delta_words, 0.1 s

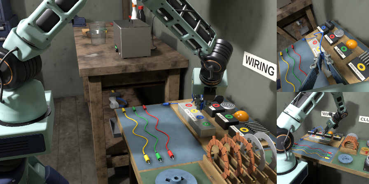R 213 414 854, 6 78 62, 99 1 -11, 10. Base. Camera 516, 0 39 92, 100 1 0

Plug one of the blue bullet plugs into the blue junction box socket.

R down 4 near 1 close 10
